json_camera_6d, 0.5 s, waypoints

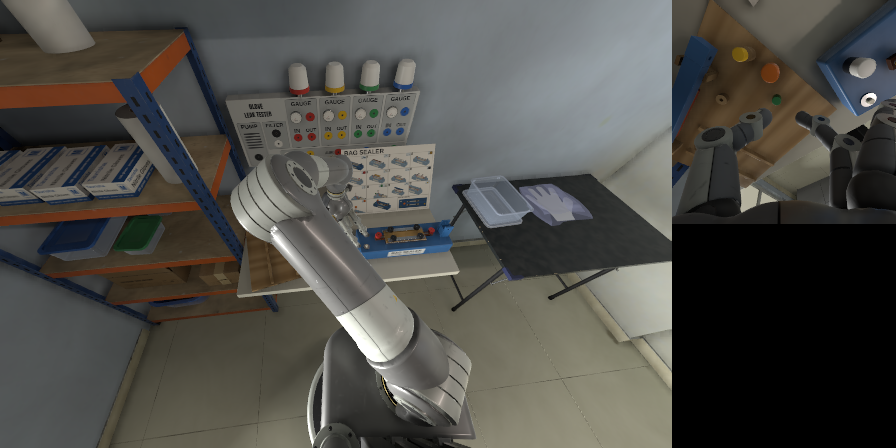R 0 8 917, 0 62 78, 81 46 -36, 31, tips 0 -28 176, 30 122 159, 0 26 178, -30 122 159. Base. Camera 1683, 0 -61 -79
{"arm": {"position": [0.000, 0.008, 0.917], "rotation": [0.590, -0.633, 0.502, 0.808, 0.464, -0.364], "gripper": 0.031, "thumb": [0.000, -0.028, 0.176], "index": [0.030, 0.122, 0.159], "middle": [0.000, 0.026, 0.178], "ring": [-0.030, 0.122, 0.159]}, "base": [0.000, 0.000, 0.000]}

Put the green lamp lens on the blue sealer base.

{"arm": {"position": [-0.018, 0.038, 0.956], "rotation": [0.859, -0.402, 0.316, 0.511, 0.677, -0.529], "gripper": 0.031, "thumb": [0.000, -0.029, 0.176], "index": [0.030, 0.125, 0.156], "middle": [0.000, 0.026, 0.178], "ring": [-0.030, 0.125, 0.156]}, "base": [0.000, 0.000, 0.000]}
